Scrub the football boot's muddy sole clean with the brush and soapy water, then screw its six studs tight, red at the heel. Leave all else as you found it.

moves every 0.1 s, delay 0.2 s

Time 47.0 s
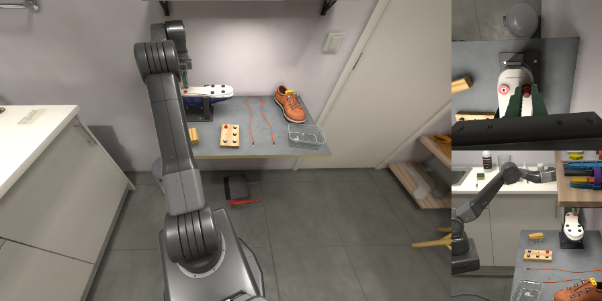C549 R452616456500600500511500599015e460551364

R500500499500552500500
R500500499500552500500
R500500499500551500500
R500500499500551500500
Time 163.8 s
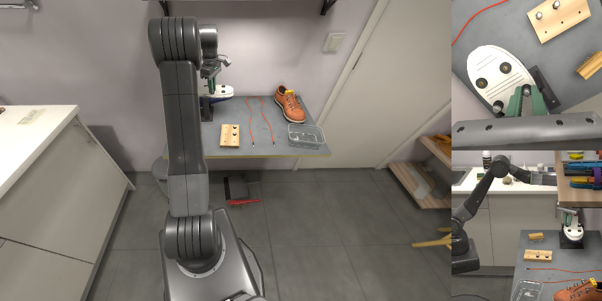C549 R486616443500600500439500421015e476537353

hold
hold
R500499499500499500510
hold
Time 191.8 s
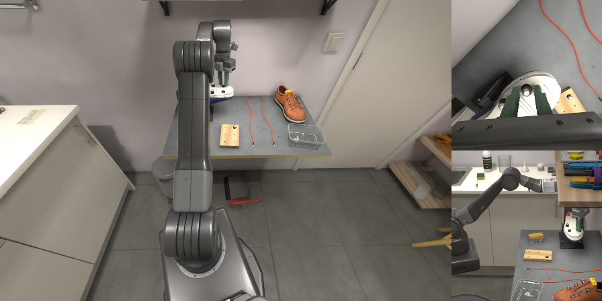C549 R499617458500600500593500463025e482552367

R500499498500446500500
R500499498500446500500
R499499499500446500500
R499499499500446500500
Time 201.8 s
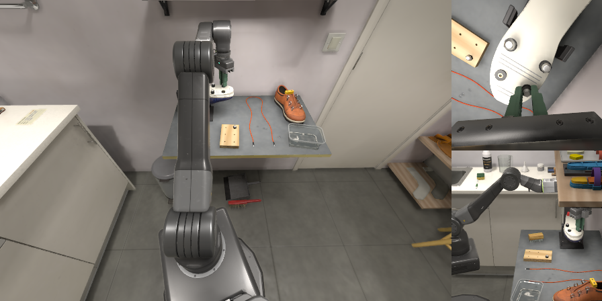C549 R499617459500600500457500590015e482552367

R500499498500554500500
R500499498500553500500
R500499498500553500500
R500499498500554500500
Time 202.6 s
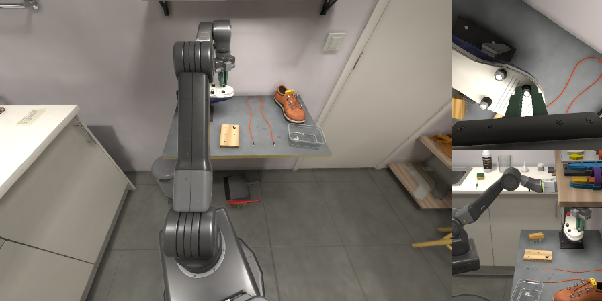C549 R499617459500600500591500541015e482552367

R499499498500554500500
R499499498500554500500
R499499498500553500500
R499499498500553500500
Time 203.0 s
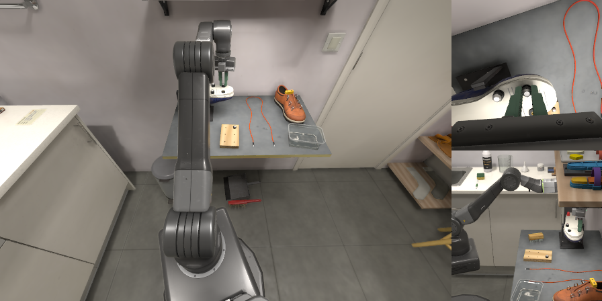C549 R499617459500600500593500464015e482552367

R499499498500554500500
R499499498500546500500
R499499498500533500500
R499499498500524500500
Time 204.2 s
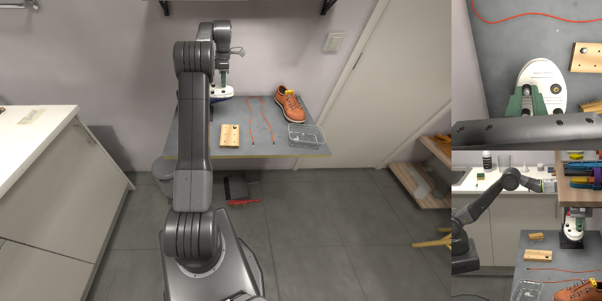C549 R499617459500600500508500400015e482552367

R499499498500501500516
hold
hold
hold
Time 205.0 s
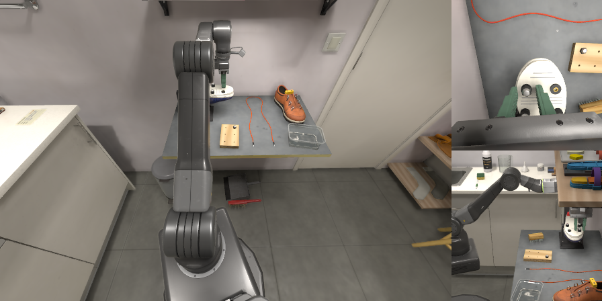C549 R499617458500600500508500400031e482552367

R500484497501496500500
R501481493501490500500
R503482486500485500500
R506489479500483500500
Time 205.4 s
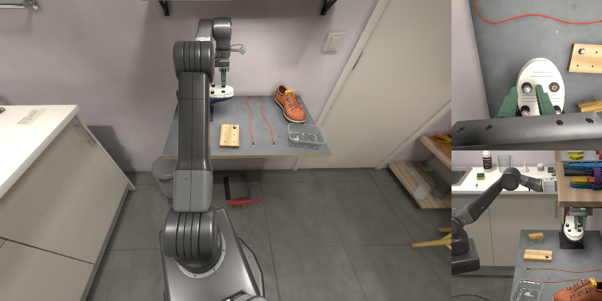C549 R499612458500600500512501401031e482550366

R508496473500482500500
R509499471500482500500
R509500471500482499500
R509502472500483499500
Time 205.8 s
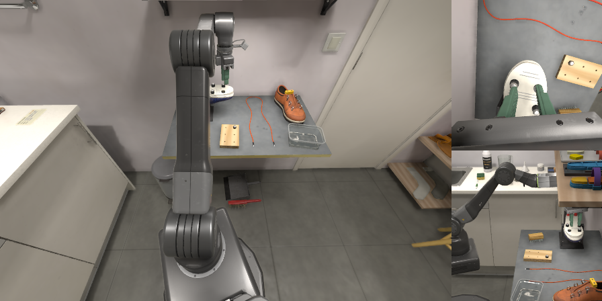C549 R502609449499600500537501407031e484541357

R508503474500483500500
R508505475500482500500
R507506476500482500500
R507507477500482500500
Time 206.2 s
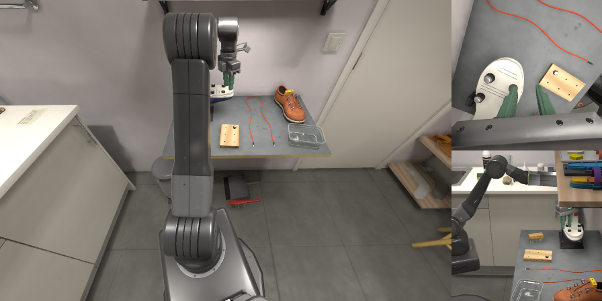C549 R506610438500600501560501420031e485533348

R506508478500483500500
R506509479499483500500
R506510481500482500500
R505513483500482500500
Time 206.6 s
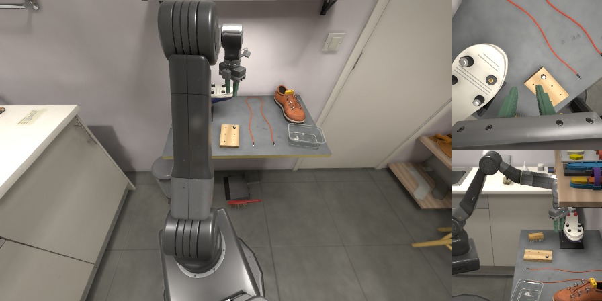C549 R509614429499600501579501439031e486529342

R505514484500482499500
R504515485500483499500
R503517486500483500500
R503519488500482500500
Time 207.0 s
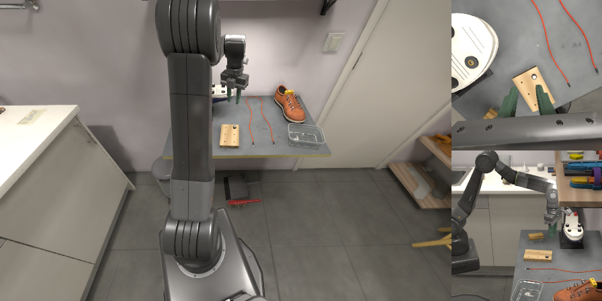C549 R512620422500600500593500462031e487527339

R503521490500482500500
R502522492500483500500
R501524493500483500500
R501526495500482500500
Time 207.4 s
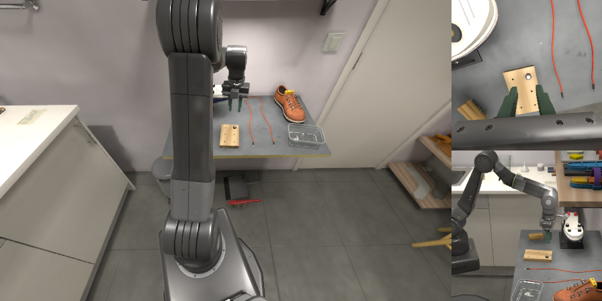C549 R513629418500600500599500488031e488527340

R500525497500484500500
R500519498500488500500
R500512498500492500500
R500504499
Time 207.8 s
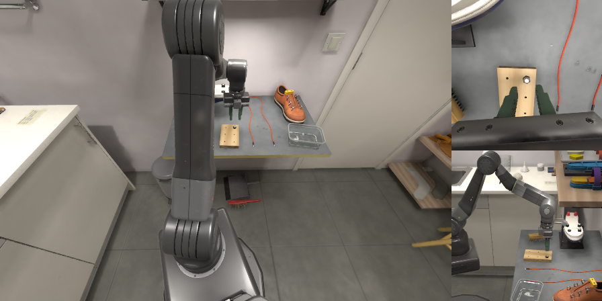C549 R513640416499600500599501512031e489530344

hold
R499499499
hold
R499502499
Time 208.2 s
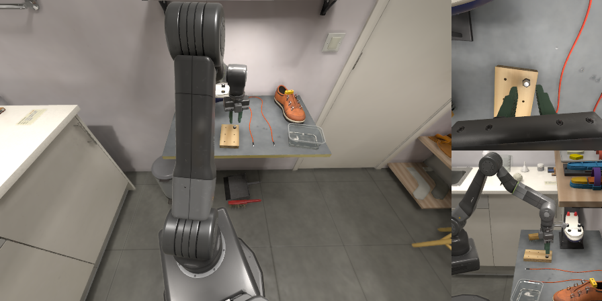C549 R514642416499600500598501517031e489531344

R499507499
R499512499
R499514499501501500500
R500513499
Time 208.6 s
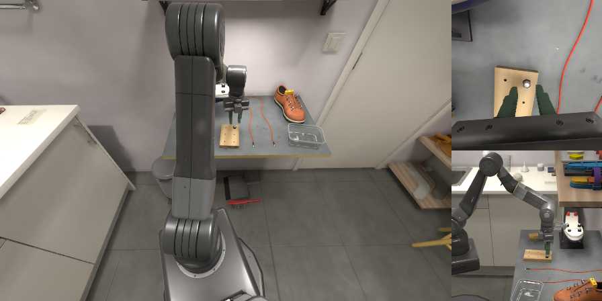C549 R513644416499600499599501517031e489532346

R500511499
R500509499
hold
R499500498
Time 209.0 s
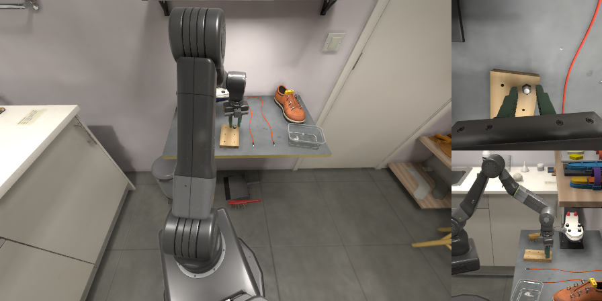C549 R513650416499600500599501516031e489534348

R499499498500500499469
hold
hold
hold
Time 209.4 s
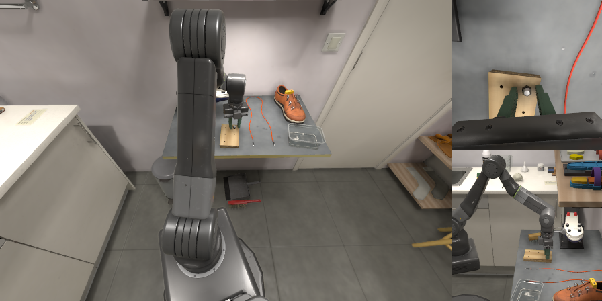C549 R513651416500600500599500516031e489534349

hold
hold
hold
hold
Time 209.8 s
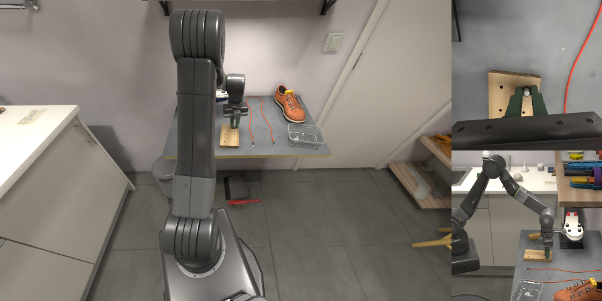C549 R513651416500600500599500516015e489534349

R500492499
R500484499500499500500
R500477499500494500500
R499474499500489500500
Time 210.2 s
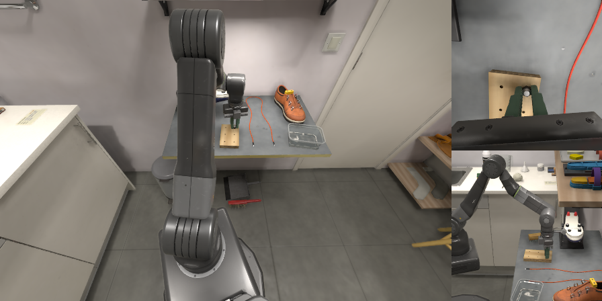C549 R513649416500600500599500516015e489532347

R499472500500485500500
R498472501500482500500
R498473502500481500500
R498474502500482500500
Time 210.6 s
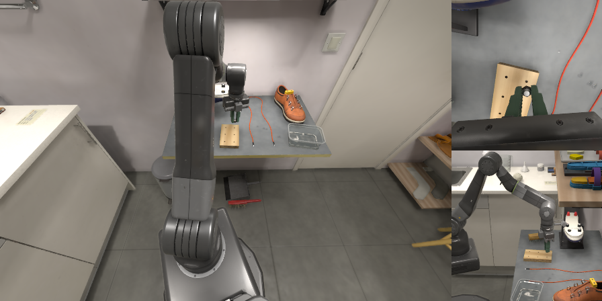C549 R513638417500600500594500534015e488529342

R497476503500482500500
R497477504500482500500
R496478506500482500500
R496479507500482500500
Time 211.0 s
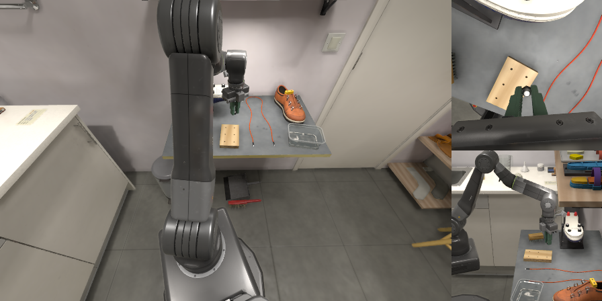C549 R512628418500600500581500558015e487527339

R495480508500481500500
R494482509500481500500
R494483510500482500500
R494485511500482500500
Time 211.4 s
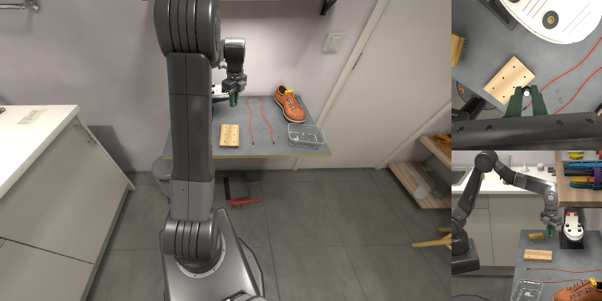C549 R511619422500600500562500579015e486527339

R493486513500482500500
R492487514501482500500
R491488515501482500500
R490490516500482500500
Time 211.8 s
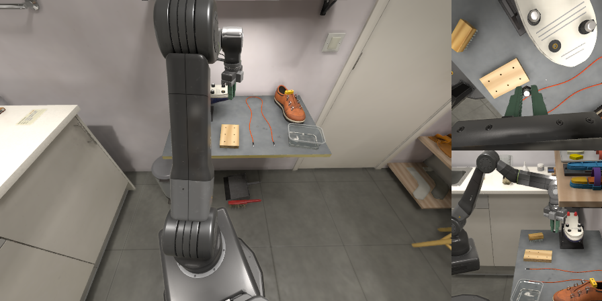C549 R508613428500600499539501592015e485529342

R490493518500482500500
R490494520500482500500
R489495521500481500500
R488497521500482500500
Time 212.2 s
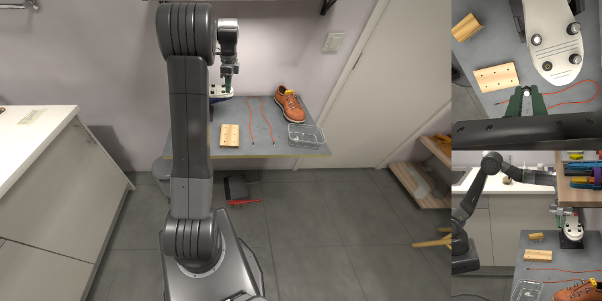C549 R504609436500600500512500599015e484533348

R490498517501486501500
R493499512501490501500
R496498506
hold
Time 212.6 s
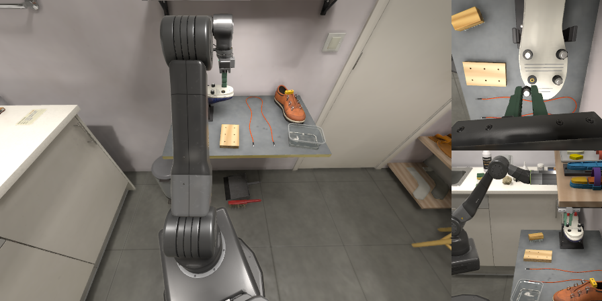C549 R500608444499600500488500599015e482538354

hold
hold
R499504499
R499509499
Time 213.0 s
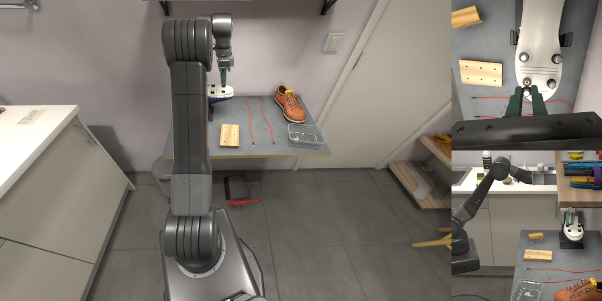C549 R499608445499600500486500599015e482538355

R499513499
R500514498
R500512498
R500507499
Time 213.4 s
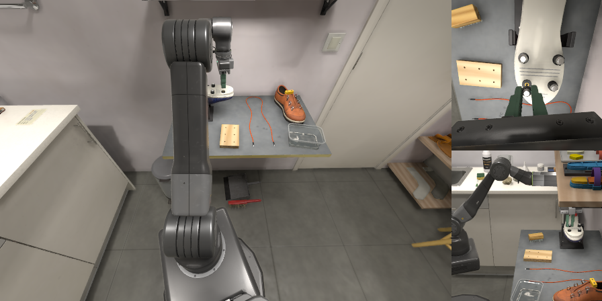C549 R499613445499600500486500599015e482539355

R499504499
R499503499500503499500
R500501498500521499500
R499500498500540500500
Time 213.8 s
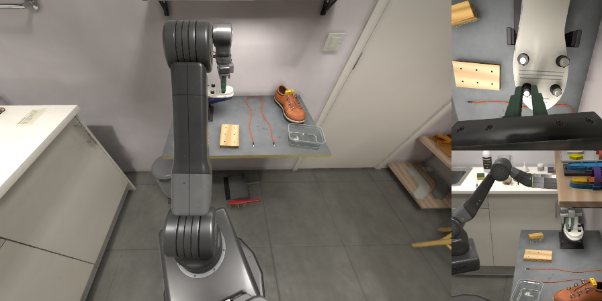C549 R499616445500600500486500599015e482540356

R499500498500550500500
R499500498500552500500
R500500498500552500500
R500500498500552500500
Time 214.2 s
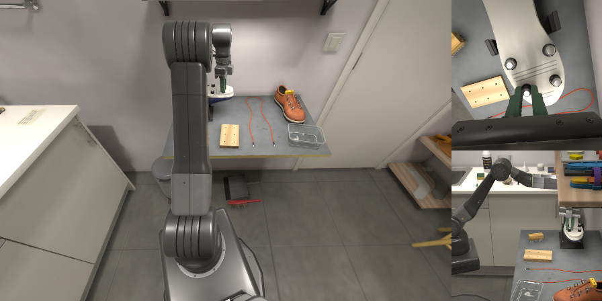C549 R499616445500600500543500590015e482539356

R500500498500552500500
R500500498500552500500
R500499498500552500500
R500499498500551500500
